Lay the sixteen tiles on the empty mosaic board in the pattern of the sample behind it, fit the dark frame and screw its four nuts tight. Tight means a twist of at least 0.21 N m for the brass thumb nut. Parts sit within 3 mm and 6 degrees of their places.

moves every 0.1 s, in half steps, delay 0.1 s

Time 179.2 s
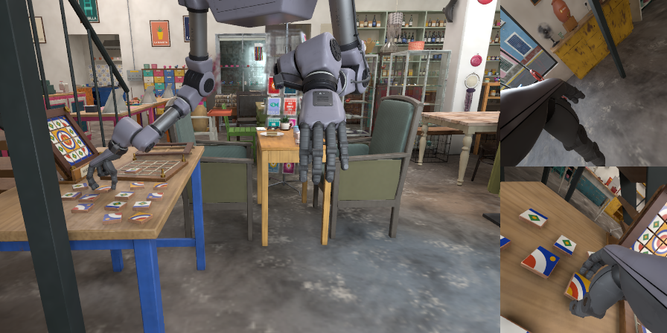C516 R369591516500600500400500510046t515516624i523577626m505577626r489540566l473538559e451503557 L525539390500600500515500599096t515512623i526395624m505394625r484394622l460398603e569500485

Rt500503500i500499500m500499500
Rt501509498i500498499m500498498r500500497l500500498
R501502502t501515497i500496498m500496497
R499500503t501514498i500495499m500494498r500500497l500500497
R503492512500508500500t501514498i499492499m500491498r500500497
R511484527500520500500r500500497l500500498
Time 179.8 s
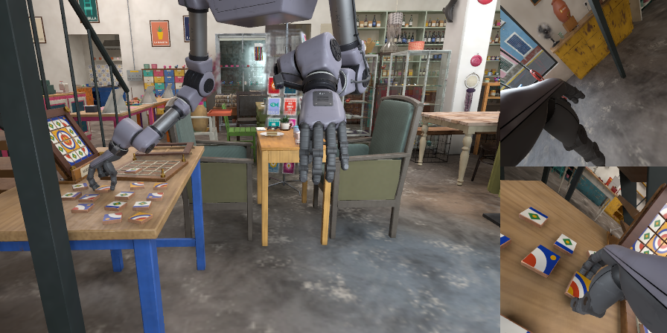C516 R369591516500600500400500510044t515518624i523577625m505577625r489540563l473538557e451503557 L525539390500600500515500599096t515512623i526395624m505394625r484394622l460398603e569500485

R524470554500538500500l500500498
R533460579500554500500m500492499r500500497l500500498
R542460599502570499500
R547468613502580499500r500501497l500501498
R549482616500584500500
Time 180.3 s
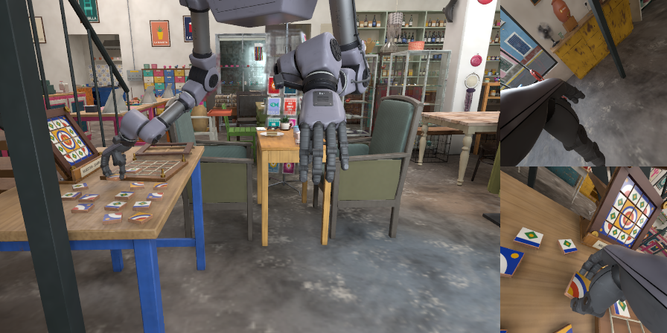C516 R377583534500600500415500552043t515518624i523576625m505576625r489540559l473538554e455497570 L525539391500600500515500599096t515512623i526395624m505394625r484394622l460398603e569500485

R552492621500588500500
R552498621502588499500r500501499l500501498
R551500620502586499500
R548498615502582499500
R543500604502574499500r500501499l500501499
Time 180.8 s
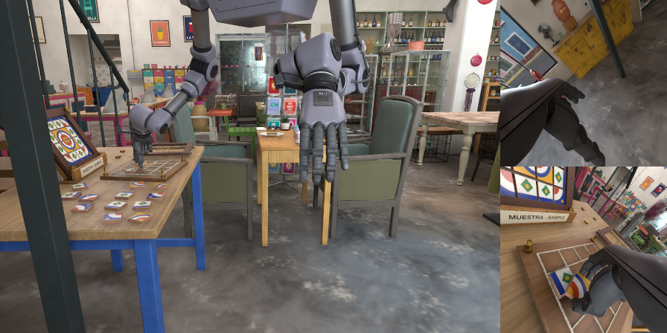C516 R390581565499600499474501596043t515518624i523576625m505576626r488542557l472539551e451486583 L525539390500600500515500599096t515512623i526395624m505394625r484394622l460398603e569500485

R534504583501560497500
R524510558501542497500
R512512533502524499500
R506510513502510499500
R501506502
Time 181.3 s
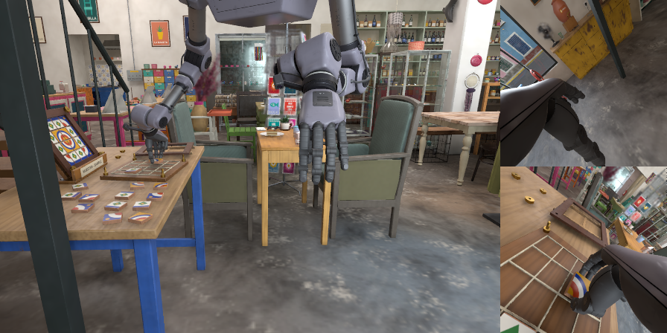C516 R397583581499600500513500599043t515518624i523576625m505576626r488543556l472540550e446481587 L525539391500600500515500599096t515512623i526395624m505394625r484394622l460398603e569500485

hold
hold
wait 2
R497500499
R496500501
R494500502
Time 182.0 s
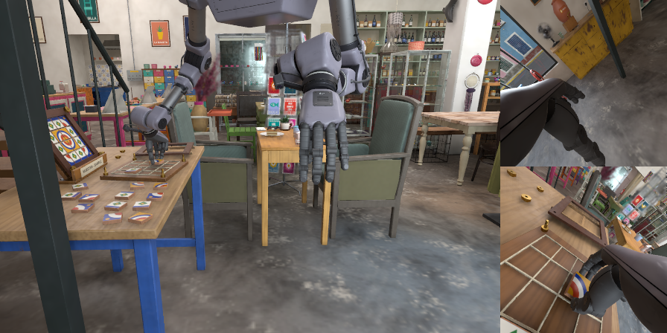C516 R396583581500600500514500599043t515518624i523576625m505576626r488543556l472540550e446481586 L525539390500600500515500599096t515512623i526395624m505394625r484394622l460398603e569500485

R494500502500498500500
hold
hold
hold
R498510501t500507499i500497500m500496499
R497520499t501500500i500499500m500499500
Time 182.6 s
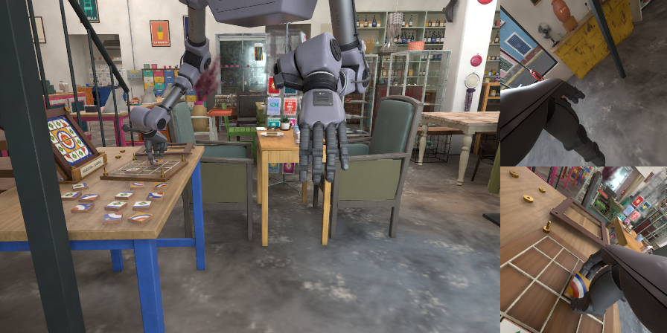C516 R396584581500600500513500599044t515518624i523576625m505576626r488543556l472540550e446482586 L525539391500600500515500599096t515512623i526395624m505394625r484394622l460398603e569500485

R499520498t500499500i500501500m500501500
hold
Rt499500500i500501500m500501500
Rt500499500i500502500m500502500
R499492498t500495500i500505500m500507500
R497480492t500494500i501505500m500508500r500498505l500499504
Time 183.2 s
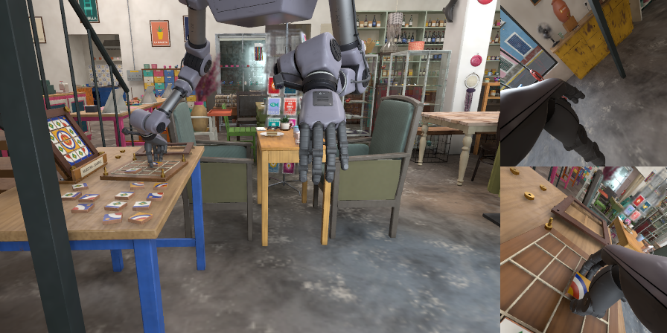C516 R395586581500600500513500599048t515515624i523578625m505578625r488543556l472540550e446484584 L525539390500600500515500599096t515512623i526395624m505394625r484394622l460398603e569500485

R491470472t500496500m500505500r500497506l501497505
R485466452500502500500t500499500m500501500r500497507l501498506
R480480434r500499506l500499505
R479500432500504500500m500499500l500500504
R484514448
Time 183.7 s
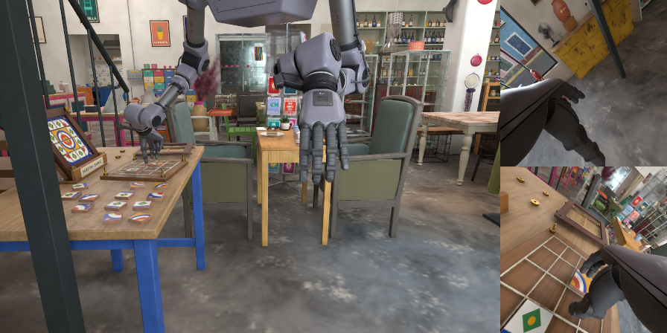C516 R392580571500600500514500599058t515511624i524582625m505583625r489539564l473538557e444487581 L525539391500600500515500599096t515512623i526395624m505394625r484394622l460398603e569500485

R492516469
R496510491r500500501
R498504497
hold
hold
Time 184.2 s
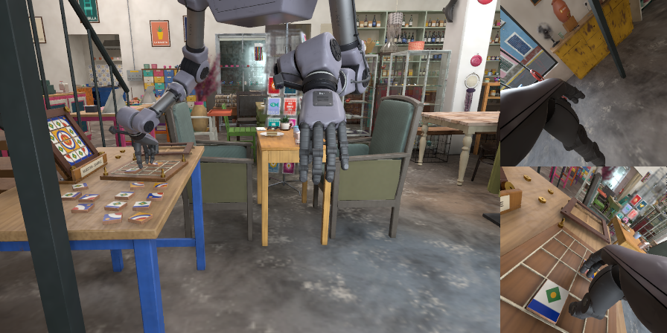C516 R390583565500600500515500599057t515511624i524582625m505583625r489540566l473538559e445491576 L525539390500600500515500599096t515512623i526395624m505394625r484394622l460398603e569500485

hold
R502506499
R502512499
R497510499
R494506502
R491500504
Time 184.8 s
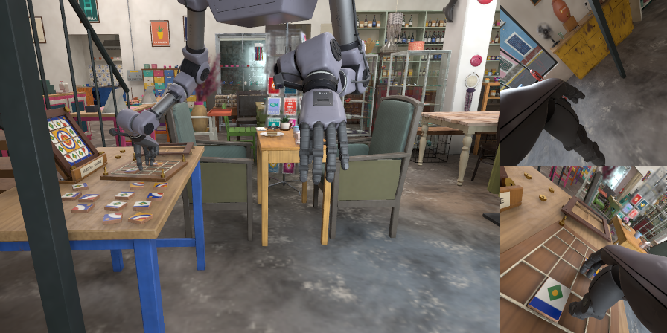C516 R390585565500600500515500599057t515511624i524582625m505583625r489540566l473538559e445492575 L525539390500600500515500599096t515512623i526395624m505394625r484394622l460398603e569500485

R491500501
R489500502
R489500502
R491500501
R493498500
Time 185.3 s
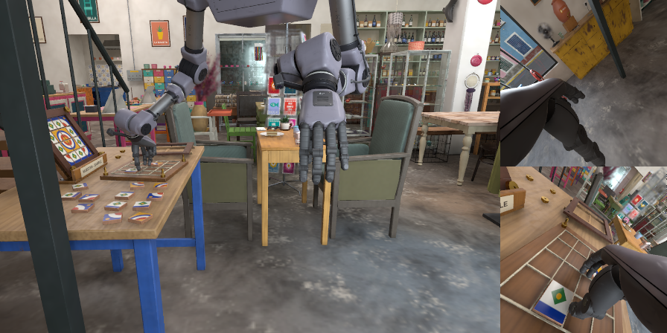C516 R387585565500600500515500599057t515511624i524582625m505583625r489540566l473538559e443492574 L525539391500600500515500599096t515512623i526395624m505394625r484394622l460398603e569500485

R496488501
R498480501
R500480500
R500488500
hold
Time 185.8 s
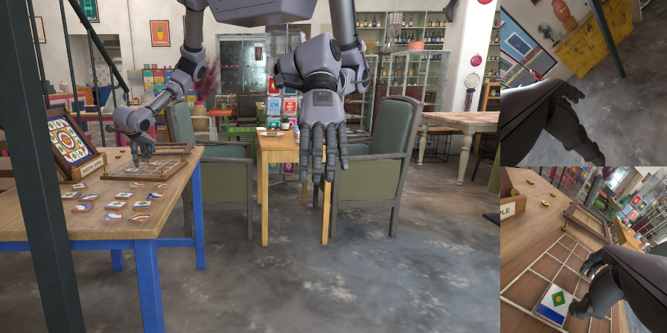C516 R387581565500600500515500599057t515511624i524582625m505583625r489540566l473538559e442489577 L525539391500600500515500599096t515512623i526395624m505394625r484394622l460398603e569500485

hold
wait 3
R494492487499494498500
R487486470499484498500
R472482444500468500500
R464484421500454500500
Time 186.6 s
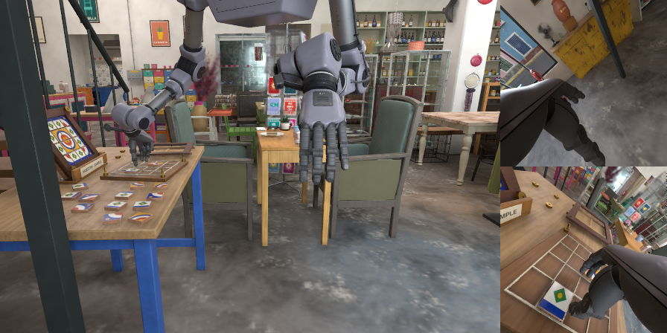C516 R385579561500600500507500600057t515511624i524583625m505583625r489540566l473538559e442491575 L525539391500600500515500599096t515512623i526395624m505394625r484394622l460398603e569500485

R452490395500440500500
R444496384500432500500
R441500379499428503500
R441500379499428503500
R442500377498426501500
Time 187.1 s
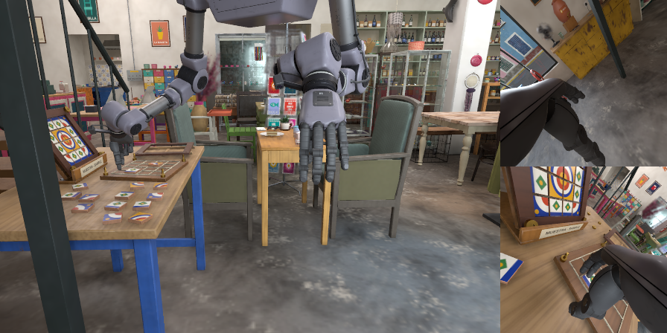C516 R372577534501600500453500588057t515511624i524583625m505583625r489540566l473538559e445503557 L525539390500600500515500599096t515512623i526395624m505394625r484394622l460398603e569500485

R441500376498426501500
R441502379498426501500
R442502380499428503500
R439504377499428503500
R443508379498430501500
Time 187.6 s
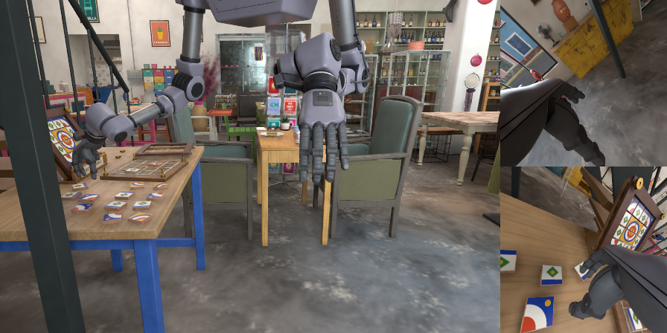C516 R357577502500600501409500542057t515511624i524583625m505583625r489540566l473538559e441508539 L525539391500600500515500599096t515512623i526395624m505394625r484394622l460398603e569500485

R445520385497432499500
R449534395498436501500
R458544415498448501500
R473542441498464501500
R486532471497482499500
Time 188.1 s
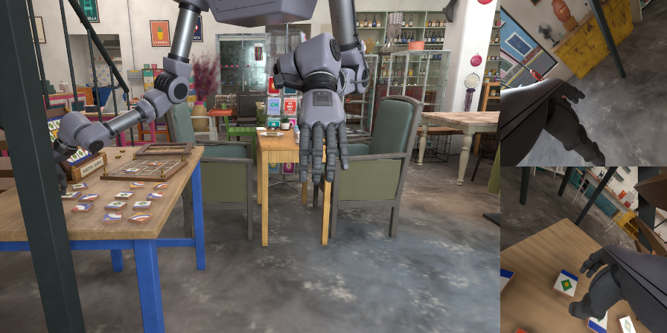C516 R344585476500600501401500489057t515511624i524583625m505583625r489540566l473538559e431507520 L525539390500600500515500599096t515512623i526395624m505394625r484394622l460398603e569500485

R495520489497494499500
R499510498498498501500
hold
hold
hold
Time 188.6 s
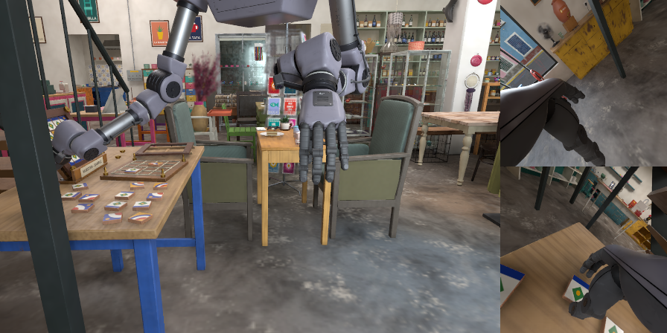C516 R343588473500600500401500484057t515511624i524583625m505583625r489540566l473538559e429506518 L525539391500600500515500599096t515512623i526395624m505394625r484394622l460398603e569500485

hold
R499512503t500503500i500496500m500496500
R501520504t500507500i499493500m500493500
R502516503t500510500i499490500m500490500
R501506502t500511500i499490500m500490500
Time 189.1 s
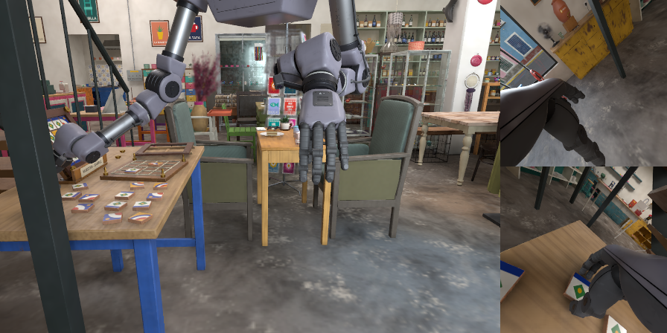C516 R343591474500600500401500484046t515516625i523577625m505577626r489540566l473538559e429506517 L525539390500600500515500599096t515512623i526395624m505394625r484394622l460398603e569500485

Rt500503500i500499500m500499500r500500499
Rt501509498i500497499m500497498r500500497l500500498
Rt501515497i500495499m500496498
R502502503t501514498r500500497l500500497
R508494512500502500500t501515498i499491499m500492498r500500497
R516486528500504500500t501514498l500500498
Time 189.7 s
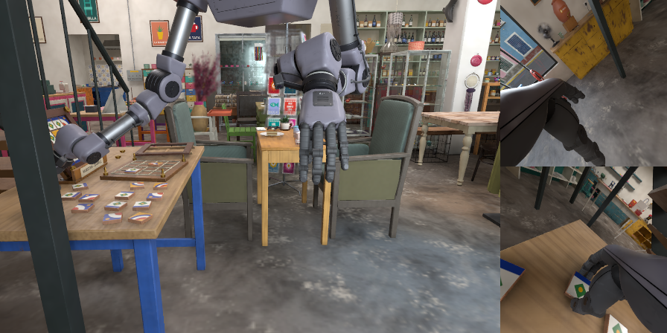C516 R343591474500600500401500484044t515518624i523576625m505576625r489540563l473538557e429506518 L525539390500600500515500599096t515512623i526395624m505394625r484394622l460398603e569500485

R531472554500506500500r500500497l500500498
R548460579500508500500r500500497l500500498
R558460601500508500500
R565466615500510500500r500501497l500501498
R562480625501512497500
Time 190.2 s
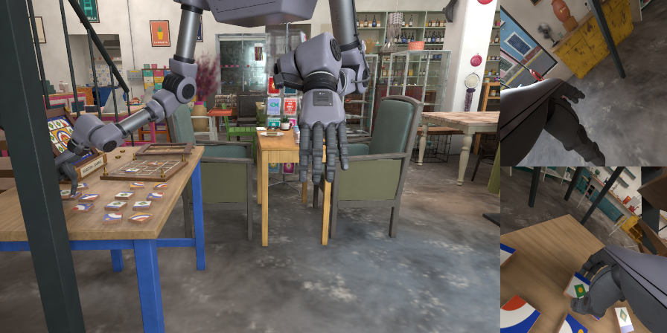C516 R354583493499600500400499490043t515517624i523575625m505576625r489540559l473538554e442506545 L525539390500600500515500599096t515512623i526395624m505394625r484394622l460398603e569500485

R554492625501512497500
R544500624500510500500r500501499l500501498
R539500630500510500500
R530500631500510500500
R522500634500512500500r500502499l500501499
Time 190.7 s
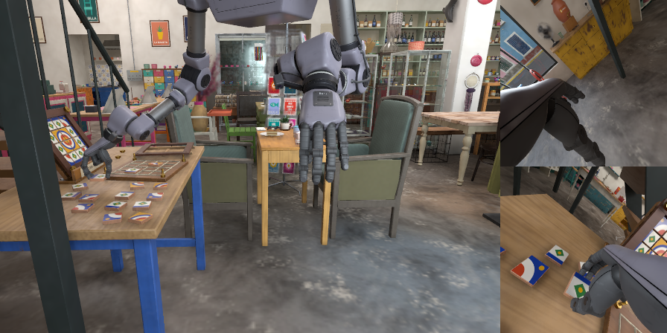C516 R367581525500600500400500500043t515517624i523575625m505576625r488542556l472539551e447493574 L525539390500600500515500599096t515512623i526395624m505394625r484394622l460398603e569500485

R514500633500512500500
R509500636500512500500
R502500633500510500500
R499502621500510500500
R498506598502508499500
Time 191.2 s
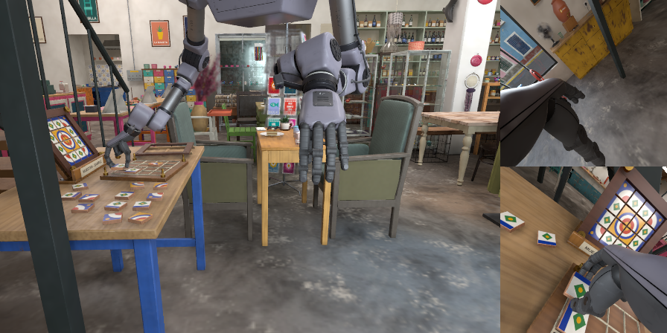C516 R369581559500600500400500510043t515517624i523575625m505576625r488543555l472540550e442476590 L525539391500600500515500599096t515512623i526395624m505394625r484394622l460398603e569500485

R498510566502506499500
R501512533
R500510514
R499506503
hold
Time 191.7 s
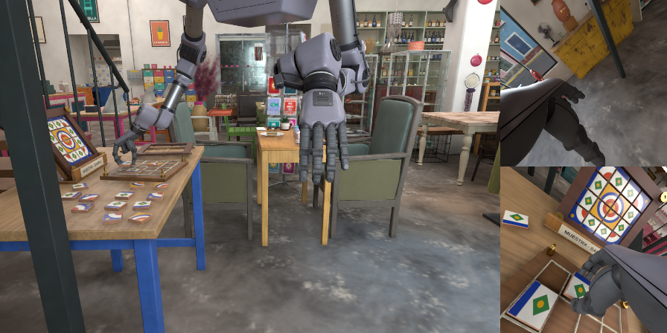C516 R369583572500600500401500513043t515517624i523575625m505576625r488543555l472540550e441474591 L525539391500600500515500599096t515512623i526395624m505394625r484394622l460398603e569500485

hold
R500500500
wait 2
R500512500t501507499i500496499m500496499
R500520500t500501500i500499500m500499500
R501518497t500499500i500501500m500501500
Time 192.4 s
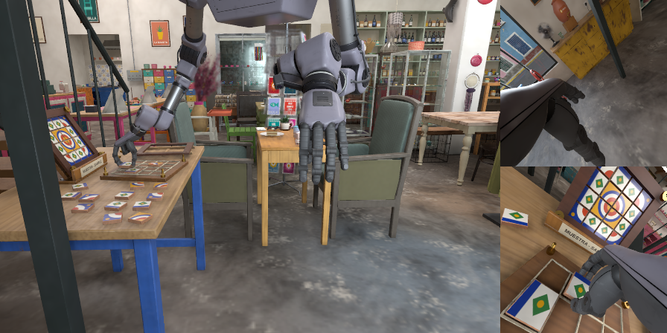C516 R369586572500600500401500513044t515516624i523576625m505576625r488543555l472540550e442477589 L525539391500600500515500599096t515512623i526395624m505394625r484394622l460398603e569500485

R499508498i500501500
Rt500499500i500501500m500501500
R501500497i500502500m500502500
R501492487498494501500t500495500i501506500m500505500
R502484470498486501500m500506500r500498505l500499504
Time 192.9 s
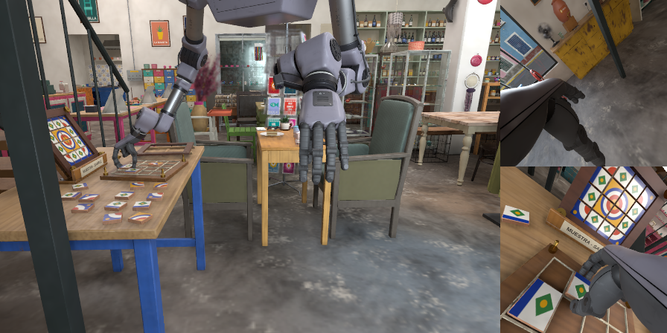C516 R369586570500600500401500512050t515514625i523579626m505579625r488543555l472540550e442478589 L525539390500600500515500599096t515512623i526395624m505394625r484394622l460398603e569500485

R502470438500472500500m500504500r500497506l501498506
R502456410500458500500r500499506l501498507
R504450384500448500500r500499506
R507452370500440500500r500499505l500500503
R511466365499438498500l500500502
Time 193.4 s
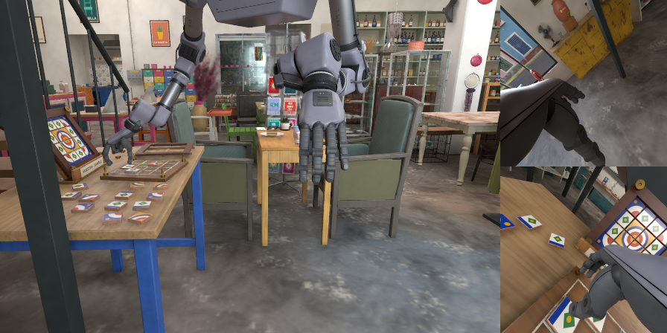C516 R370576546500600500403500474058t515510624i524583625m505583625r489540564l473538558e440474591 L525539391500600500515500599096t515512623i526395624m505394625r484394622l460398603e569500485

R514480370499438498500
R519490374500440500500
R522496377500442500500
R526500377500440500500
R534500374500436500500
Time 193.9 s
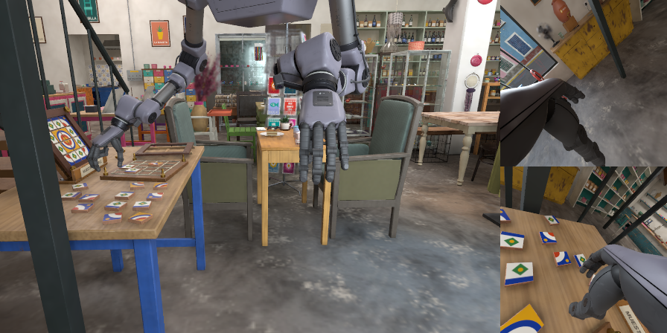C516 R375573514500600500430500429058t515510624i524583625m505583625r489540566l473538559e442486581 L525539391500600500515500599096t515512623i526395624m505394625r484394622l460398603e569500485

R542500371500434500500
R547500372500434500500
R552508376502436499500
R557520380502436499500
R560536381501436497500
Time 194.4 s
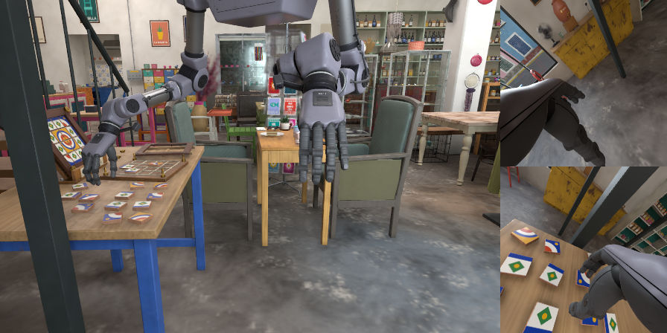C516 R388575481499600500480500402058t515510624i524583625m505583625r489540566l473538559e446502559 L525539391500600500515500599096t515512623i526395624m505394625r484394622l460398603e569500485

R563550381501436497500
R561556390501440497500
R555552406500450500500
R538538438500466500500
R523522466500480500500
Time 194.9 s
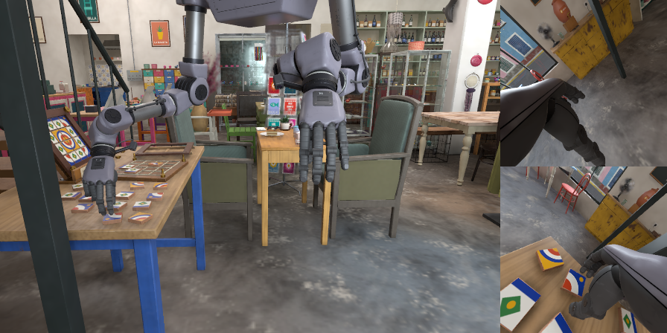C516 R401587456500600500526500403058t515510624i524583625m505583625r489540566l473538559e449510529 L525539390500600500515500599096t515512623i526395624m505394625r484394622l460398603e569500485

R510510486500490500500
hold
hold
R498502501
hold
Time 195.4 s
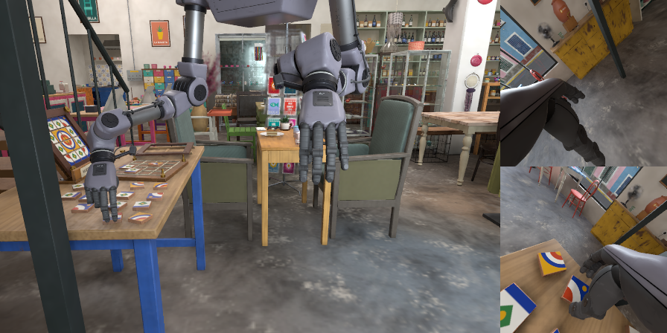C516 R403588454500600500530500405058t515510624i524583625m505583625r489540566l473538559e448510526 L525539391500600500515500599096t515512623i526395624m505394625r484394622l460398603e569500485

R500500500
hold
hold
R498512501t500501500i500499500m500499500
R497520502t500504500i500496500m500496500
R497516502t500508500i499493500m500492500
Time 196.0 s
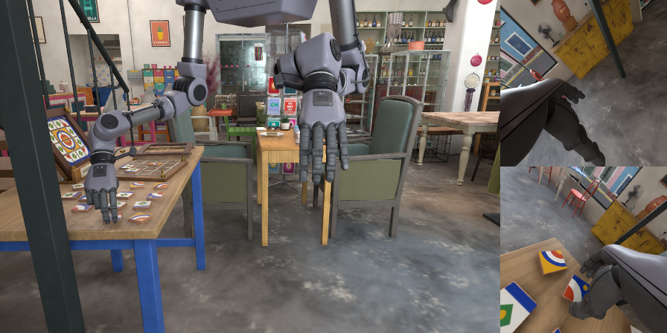C516 R402590454500600500530500405056t515511624i524582625m505582625r489540566l473538559e448510525 L525539390500600500515500599096t515512623i526395624m505394625r484394622l460398603e569500485

Rt500510500i499490500m500490500
Ri499493500m500493500
Rt501503499i500499499m500499499
Rt501509498i500498499m500498498r500500497l500500498
Rt501514498i500496499m500495498
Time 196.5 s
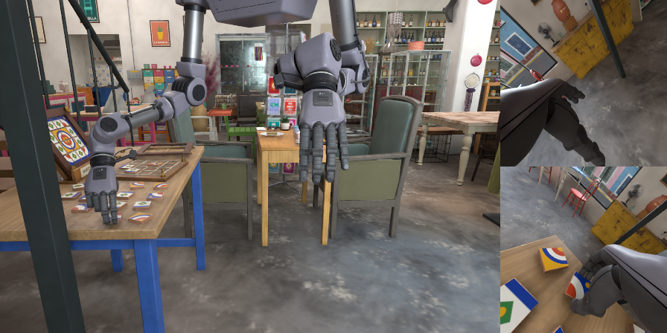C516 R402591454500600500530500405045t515516624i523576625m505576625r489540565l473538559e447510525 L525539391500600500515500599096t515512623i526395624m505394625r484394622l460398603e569500485

R501494502r500500497l500500497
R498484508500506500500t501514498i499492499m500492498r500500497
R496470529500520500500m500491498l500500498
R492460553500538500500r500500497l500500498
R490462582500558500500r500501497l500500498
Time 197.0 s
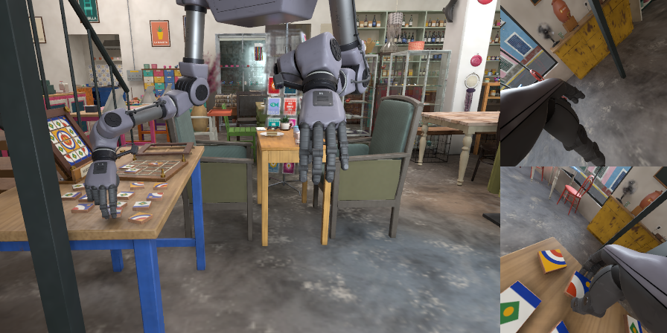C516 R401585460500600500516500401043t515518624i523576625m505576625r489540561l473538555e451510534 L525539390500600500515500599096t515512623i526395624m505394625r484394622l460398603e569500485

R486468601500574500500
R486482615500584500500r500501497l500501498
R485492618500588500500
R487500617500588500500
R490500615501584502500r500501499l500501498
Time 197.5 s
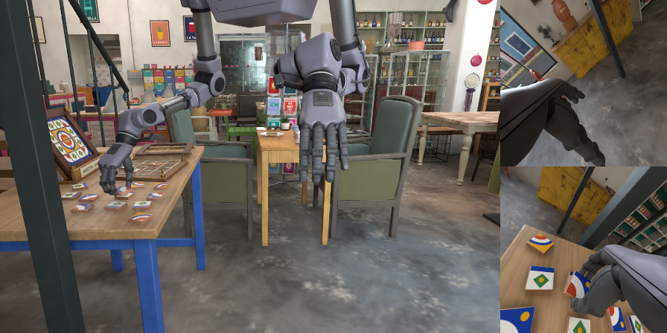C516 R398581488501600500447501415043t515517624i523576625m505576625r488541557l473539553e464502560 L525539391500600500515500599096t515512623i526395624m505394625r484394622l460398603e569500485

R493500613501582502500
R498500612499584503500
R500502611499584503500
R503502616501588502500
R503502620501590502500
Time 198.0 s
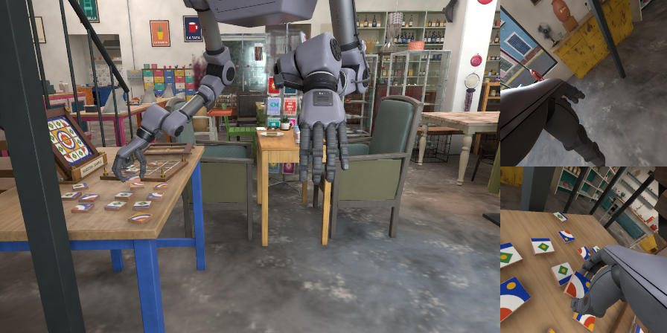C516 R397581517501600499404501473043t515517624i523576625m505576625r488542556l472539551e471493573 L525539390500600500515500599096t515512623i526395624m505394625r484394622l460398603e569500485

R506502621501590502500
R511502620503590501500
R514500618503588501500
R520500619503590501500
R523502621503592501500
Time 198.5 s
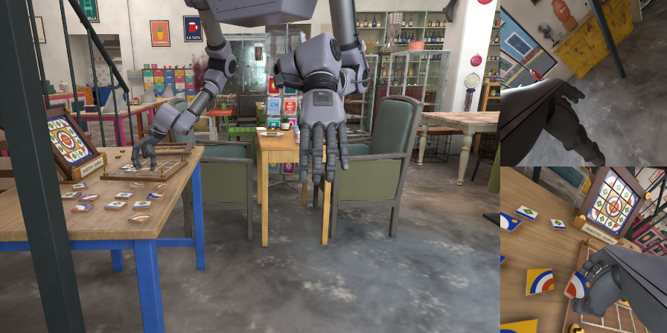C516 R400581547500600499413501550043t515517624i523576625m505576625r488542556l472539551e471486581 L525539390500600500515500599096t515512623i526395624m505394625r484394622l460398603e569500485

R526502622503592501500
R528500618503590501500
R531500621503590498500
R531500619503588498500
R529504608503580498500
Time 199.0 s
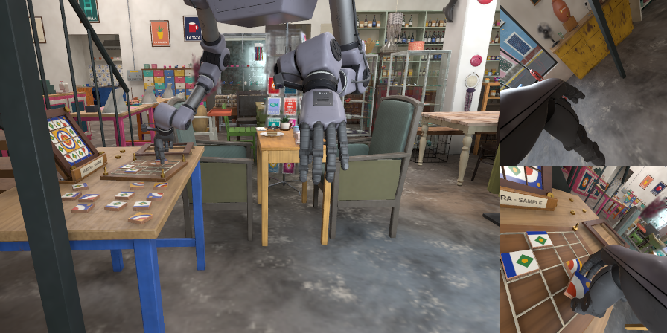C516 R407581577500600499474501597043t515517624i523576625m505576625r488542556l472539551e462478590 L525539390500600500515500599096t515512623i526395624m505394625r484394622l460398603e569500485

R526508593502570499500
R520510566502550499500
R511510538502530499500
R507508517502514499500
R502504506
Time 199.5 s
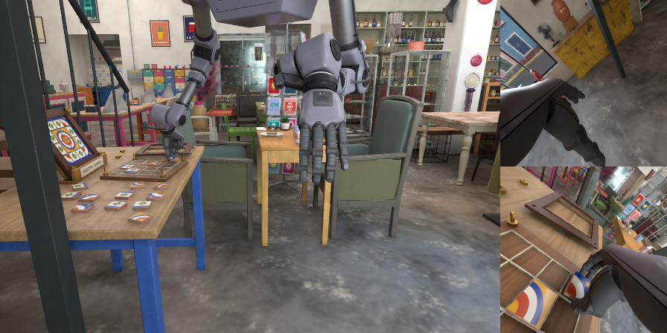C516 R411583592499600500513500599043t515517624i523576625m505576625r488542556l472539551e455474593 L525539390500600500515500599096t515512623i526395624m505394625r484394622l460398603e569500485

R502502503501502497500
hold
Rt500514498r500501500l500501500
hold
hold
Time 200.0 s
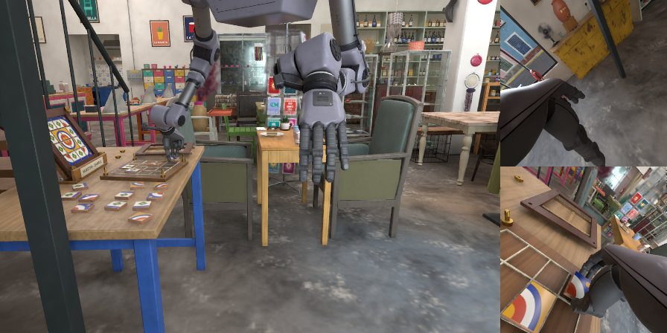C516 R411584592500600500514500599043t514517624i523575625m505576625r488543556l472540551e454474593 L525539390500600500515500599096t515512623i526395624m505394625r484394622l460398603e569500485

R497510499t500509498i500495499m500495499
R496520498t501502500i500499500m500499500
R498518497500502500500t501500500i500501500m500501500
R500508500t501500500
Rt501500500i500501500m500501500
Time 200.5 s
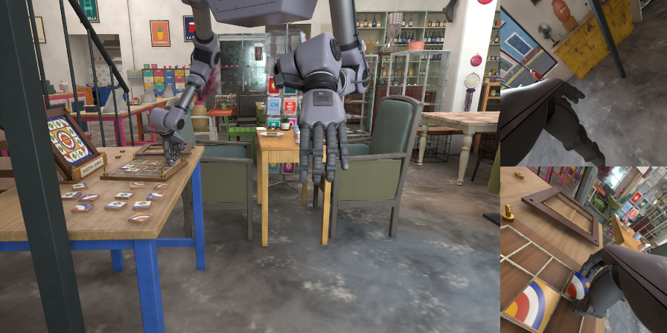C516 R411587592501600500515500599046t514516624i523577625m505577625r488543556l472540551e455477591 L525539390500600500515500599096t515512623i526395624m505394625r484394622l460398603e569500485

Rt500499500i500501500m500501500
R498494497t500496500i500504500m500504500
R493484493t500494500i501506500m500505500r500498504l500498503
R475470481t500496500r500497506l501498505
R457464468i500502500r500497507l501498506
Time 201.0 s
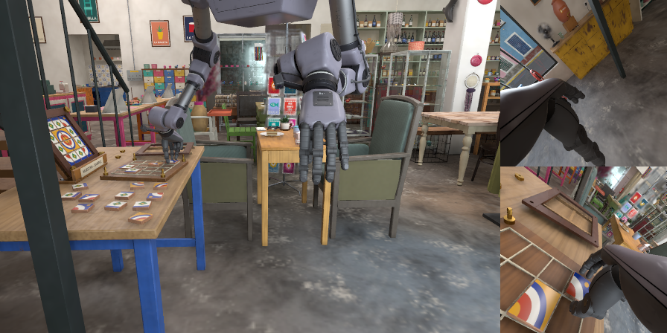C516 R409584591500600500515500599056t515511624i524582625m505582625r488541559l473539554e453475592 L525539391500600500515500599096t515512623i526395624m505394625r484394622l460398603e569500485

R442468457r500499506l500499505
R440482453500502500500
R456502462l500500502
R473516477r500500501
R490520492r500500501
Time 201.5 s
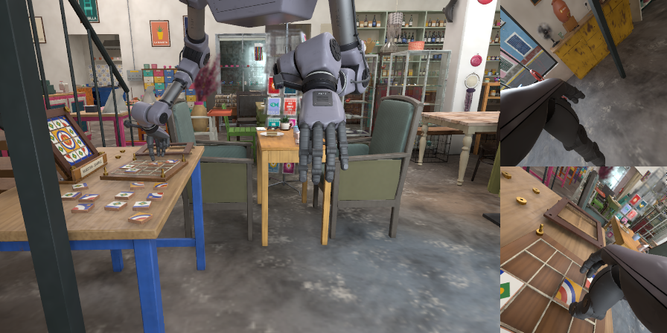C516 R397581581500600500516500599057t515510624i524582625m505582625r489540565l473538559e445479589 L525539390500600500515500599096t515512623i526395624m505394625r484394622l460398603e569500485

R499514498
hold
R500502500
hold
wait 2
R500508500
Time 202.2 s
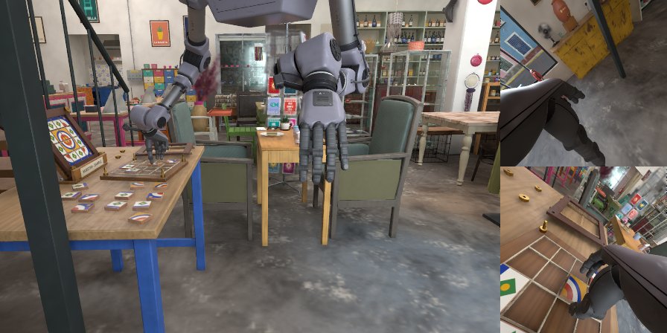C516 R397583581500600500515500599057t515510624i524582625m505582625r489540566l473538559e445481587 L525539390500600500515500599096t515512623i526395624m505394625r484394622l460398603e569500485

R500512500
R501512502
R501506504
R501502509
R502500511
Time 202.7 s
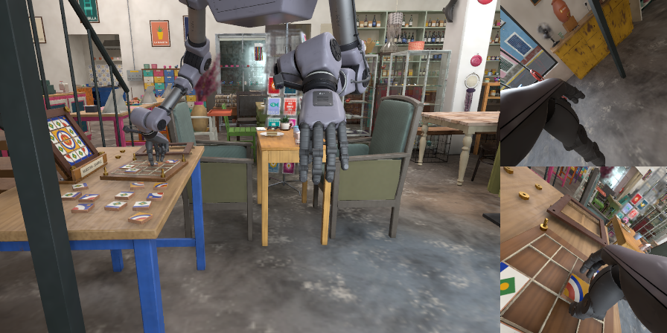C516 R397585582500600500515500599057t515510624i524582625m505582625r489540566l473538559e446482586 L525539390500600500515500599096t515512623i526395624m505394625r484394622l460398603e569500485

R503500512
R501500512
R501500509
R500498507
R501488504
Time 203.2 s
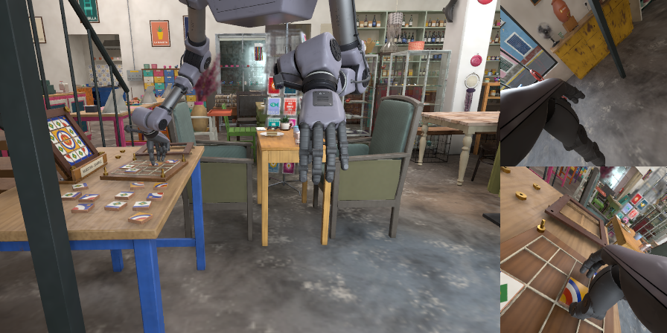C516 R397585584500600500516500599057t515510624i524582625m505582625r489540566l473538559e446481587 L525539390500600500515500599096t515512623i526395624m505394625r484394622l460398603e569500485

R498478501
R498478501
R500488500
hold
hold
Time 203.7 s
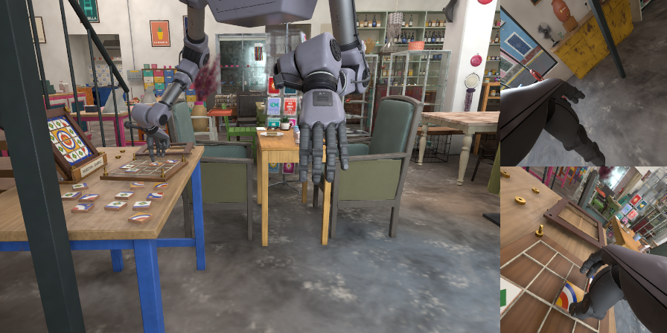C516 R397581585500600500515500599057t515510624i524582625m505582625r489540566l473538559e444477590 L525539390500600500515500599096t515512623i526395624m505394625r484394622l460398603e569500485

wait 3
R500492486
R499486469
R498482439
R497484413
R496490390500498500500
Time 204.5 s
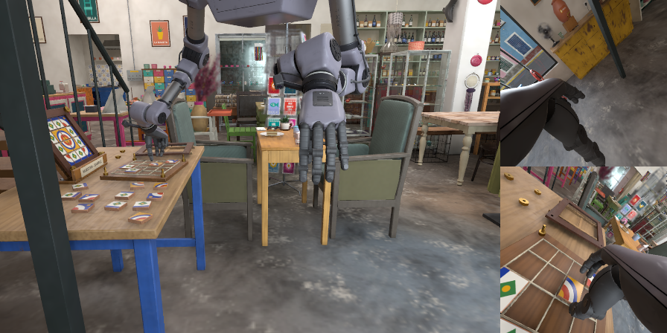C516 R397578576500600500515500599057t515510624i524582625m505582625r489540566l473538559e445481587 L525539391500600500515500599096t515512623i526395624m505394625r484394622l460398603e569500485

R494496376
R494500365
R495502364
R495502366500498500500
R494502369
